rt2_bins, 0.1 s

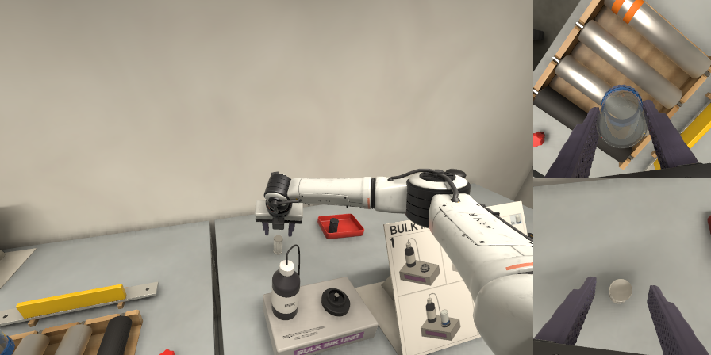R 589 -467 97, 35 -33 -87, -68 -73 0, 64. L 581 160 208, 0 0 -100, 93 36 0, 52. Base. Camera 142 -57 593, 70 -56 -44, -63 -78 0

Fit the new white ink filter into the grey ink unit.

0 129 126 122 128 128 128 127 128 128 128 128 128 128 171 128 128 128
